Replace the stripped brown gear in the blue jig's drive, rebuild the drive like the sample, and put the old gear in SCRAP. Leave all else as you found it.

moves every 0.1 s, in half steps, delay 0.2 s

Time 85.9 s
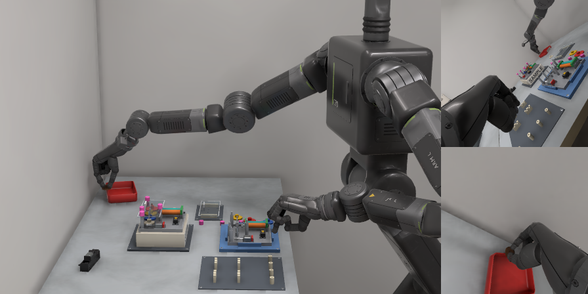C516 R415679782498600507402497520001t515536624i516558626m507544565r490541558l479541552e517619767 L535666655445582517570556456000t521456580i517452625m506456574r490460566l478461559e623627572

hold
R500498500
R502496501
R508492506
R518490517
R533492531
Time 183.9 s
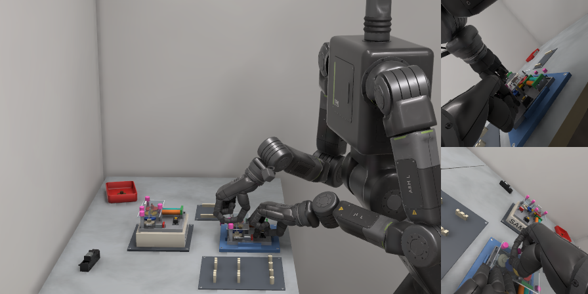C516 R508679697493600499400493503000t518542607i520549607m507544566r490542559l478541554e581658756 L526685694445582517570556456000t521456580i518453624m506456574r490460566l478461559e614655611

Ri502490493r500500501
Rt502514491i503488492
Rt502515490i503487491m500500499r499500500
Rt502517488i503486489r500500499l500500499
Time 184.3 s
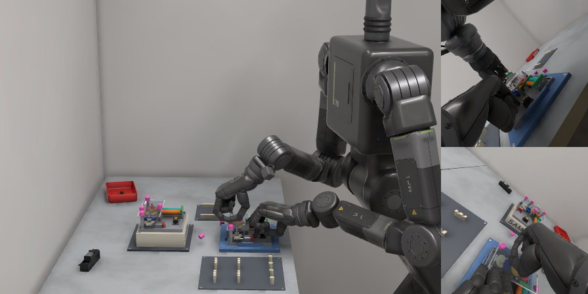C516 R508678697493600499400493503000t518542607i519550607m507544567r490542559l478541554e581658756 L526685695445582517570556456000t521456580i518453624m506456574r490460566l478461559e614655611

Rt502514490i503488491m500500498r500501498l500500498
Rt501511492i502491493m500500497r500501497l500501498
Rt501508493i502493494l500501498
Rt500506495i501495496m500500497r500501498l500501498
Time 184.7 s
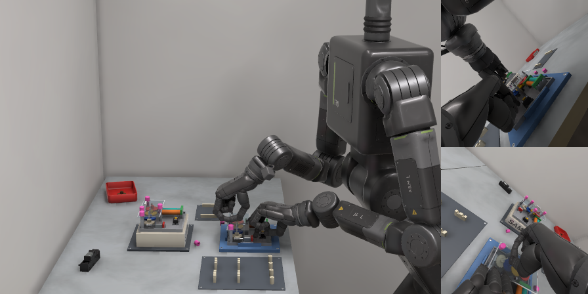C516 R508678697493600499400493503000t518542606i519550607m507544566r490542559l478541553e581658756 L526685695445582517570556456000t521456580i518453624m506456574r490460566l478461559e614655611

Rt500501498i501500499m500501497r500501498l500501498
Rt499499499i500502500m500501498
Rm500500502r500499501l501499501
Rm500499504r500499503l501498503
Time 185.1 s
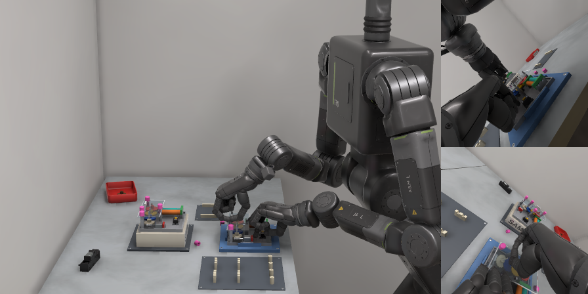C516 R508678697493600499400493503000t518541606i519551607m507544563r490543556l478542551e581658756 L526685695445582517570556456000t521456580i518453624m506456574r490460566l478461559e614655611

Rt501502499i501498499m500499505r500499504l501498504
Rt502511494i503490494m500500504r500499503
R500498500500498500500t503518487i504484487m500500501r500500501l500500501
R503498499501490498500i504485489m500500497r500501497l500501498
